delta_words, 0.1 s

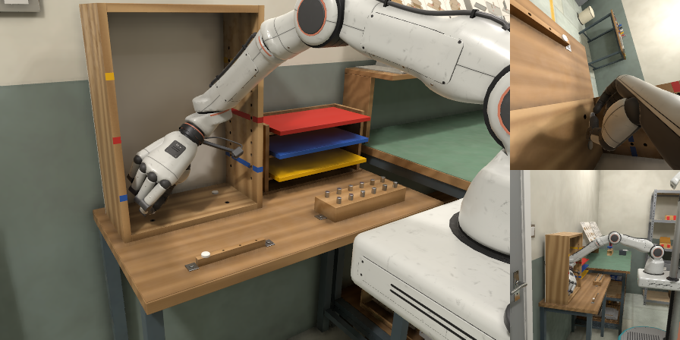R -248 440 908, -49 87 6, -28 -9 -96, 0, tips 25 50 155, 26 82 157, 9 62 100, -14 58 89, -30 56 80. Base. Camera 480, 0 35 94, 100 0 0

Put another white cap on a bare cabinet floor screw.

R down 2 tipaway 0 close 1t500502499i500499499m500500500r500500501l500500500 B500500500
